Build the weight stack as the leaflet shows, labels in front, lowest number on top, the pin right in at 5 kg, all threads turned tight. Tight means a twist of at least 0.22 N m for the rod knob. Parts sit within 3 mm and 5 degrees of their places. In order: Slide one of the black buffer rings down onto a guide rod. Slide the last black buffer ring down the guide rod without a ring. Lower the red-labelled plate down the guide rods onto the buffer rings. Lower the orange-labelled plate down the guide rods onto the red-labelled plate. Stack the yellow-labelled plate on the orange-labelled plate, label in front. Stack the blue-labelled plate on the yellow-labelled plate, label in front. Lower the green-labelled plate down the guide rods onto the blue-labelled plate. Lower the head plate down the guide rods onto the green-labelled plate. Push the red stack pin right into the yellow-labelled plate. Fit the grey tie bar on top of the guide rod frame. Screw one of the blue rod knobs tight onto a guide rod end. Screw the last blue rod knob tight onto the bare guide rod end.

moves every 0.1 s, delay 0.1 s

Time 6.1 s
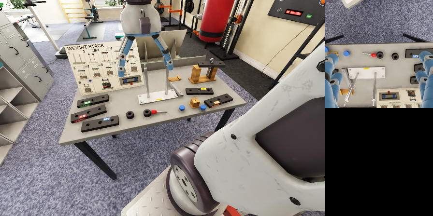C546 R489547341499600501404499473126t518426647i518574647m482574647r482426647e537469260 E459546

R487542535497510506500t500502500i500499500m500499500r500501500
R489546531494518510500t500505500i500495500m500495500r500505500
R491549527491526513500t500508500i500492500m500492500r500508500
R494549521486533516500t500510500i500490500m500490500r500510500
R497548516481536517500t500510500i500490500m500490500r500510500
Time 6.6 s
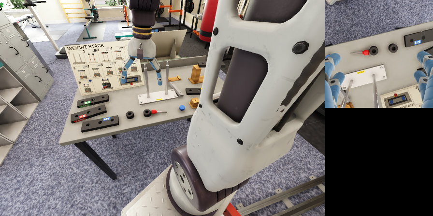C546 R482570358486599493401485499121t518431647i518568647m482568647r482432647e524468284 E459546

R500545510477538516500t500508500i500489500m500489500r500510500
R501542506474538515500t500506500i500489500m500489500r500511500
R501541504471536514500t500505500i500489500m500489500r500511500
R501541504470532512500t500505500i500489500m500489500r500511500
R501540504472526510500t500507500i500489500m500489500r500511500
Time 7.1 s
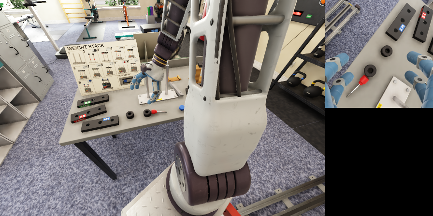C546 R480593363449582475430477567091t518444647i518552647m482552647r482448647e522475313 E459546

R501538503476520507500t500508500i500489500m500489500r500511500
R500534502484512504500t500508500i500496500m500496500r500504500
R500526500492506502500t500508500i500496500m500496500r500504500
R500514499t500509500
R500505500t500504499i500487498m500487498r500513498
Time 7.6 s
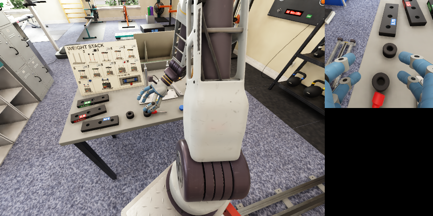C546 R480611364431565467456500590068t518456647i518540647m482540647r482460647e525489338 E459546

R500501500500500500500t500500499i500499500m500499500r500501500
Rt500501500
R500501500t500503500i500504500m500504500r500497500
R500507501i500501500m500501500
R501514502t500502500
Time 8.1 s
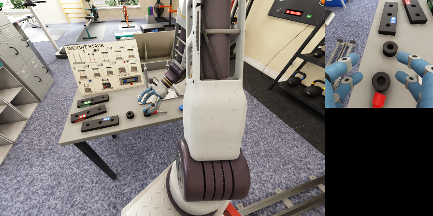C546 R480613364431564467457500590060t518461646i518537647m482537647r482463647e526490339 E459546

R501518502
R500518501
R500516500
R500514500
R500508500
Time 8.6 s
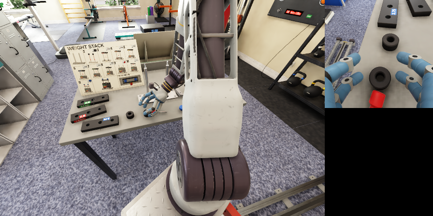C546 R480621365431564467457500590058t518463646i518537647m482537647r482464646e525495346 E459546

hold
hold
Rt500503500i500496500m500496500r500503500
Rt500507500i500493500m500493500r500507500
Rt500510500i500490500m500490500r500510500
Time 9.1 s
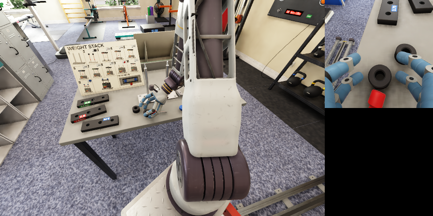C546 R480623365431564467457500590056t518464646i518536647m482536647r482464646e525496347 E459546

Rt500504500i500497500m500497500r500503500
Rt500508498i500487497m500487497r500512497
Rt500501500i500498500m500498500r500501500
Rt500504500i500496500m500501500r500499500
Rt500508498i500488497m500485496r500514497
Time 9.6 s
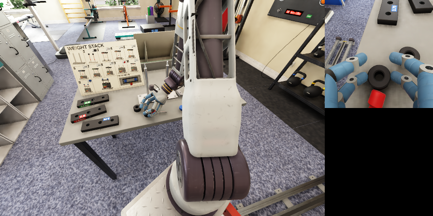C546 R480623365431564467457500590033t518475646i518524645m482527646r482473646e525496347 E459546

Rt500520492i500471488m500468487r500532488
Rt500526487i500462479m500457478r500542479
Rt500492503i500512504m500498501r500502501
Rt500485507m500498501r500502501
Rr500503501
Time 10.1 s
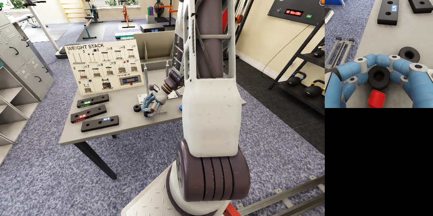C546 R480623365431564467457500590000t518490641i518503638m482526646r482474646e525496347 E459546

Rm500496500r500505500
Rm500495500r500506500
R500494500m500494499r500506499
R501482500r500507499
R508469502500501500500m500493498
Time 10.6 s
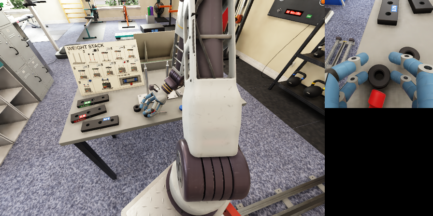C546 R480622365431564467457500590032t518476647i518524646m482527648r482473648e525496347 E459546

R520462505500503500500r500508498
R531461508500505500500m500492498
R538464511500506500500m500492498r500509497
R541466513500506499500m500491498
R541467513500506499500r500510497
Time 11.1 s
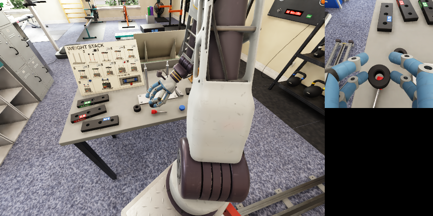C546 R492604368429565472463500593032t518476647i518524646m482527647r482473648e533485333 E459546

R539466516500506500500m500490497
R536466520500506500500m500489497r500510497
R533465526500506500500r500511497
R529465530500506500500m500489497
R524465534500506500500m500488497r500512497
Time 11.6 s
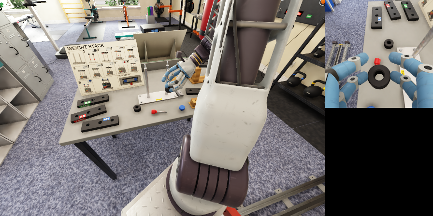C546 R512586378427565480473500596032t518476647i518524646m482527647r482473647e541480324 E459546

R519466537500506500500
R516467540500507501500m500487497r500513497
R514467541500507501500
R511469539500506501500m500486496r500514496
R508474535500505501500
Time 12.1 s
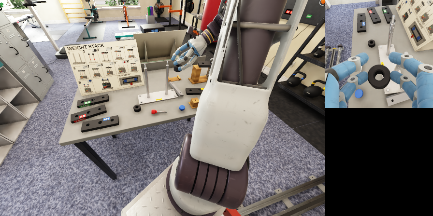C546 R522568397425565488485500599032t518476647i518524646m482526647r482474647e544482325 E459546

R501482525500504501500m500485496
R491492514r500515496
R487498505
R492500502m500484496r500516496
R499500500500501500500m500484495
